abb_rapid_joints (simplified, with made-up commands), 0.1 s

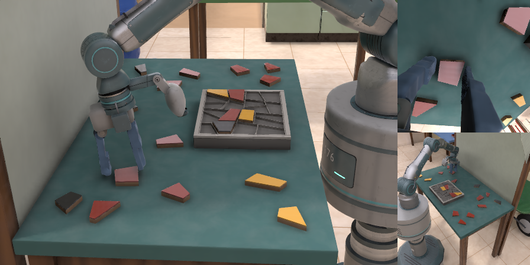R joints 0 53 69 3 69 -79, 672 14 31, -19 4 -98, -96 20 20, 57. Torso joints 140. Base. Camera 870 1006 604, -29 -85 -45, -94 33 -2
MoveAbsJ [-0.3,52.6,69.2,2.7,69.2,-78.8], v10, fine, tool0;
g_MoveTo 56.6;
Set_torso [140.1];
Set_base [0.0,0.0,0.0];

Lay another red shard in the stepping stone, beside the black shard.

MoveAbsJ [-0.3,52.9,69.4,2.7,68.6,-78.9], v30, fine, tool0;
Set_base [0.2,0.0,0.0];
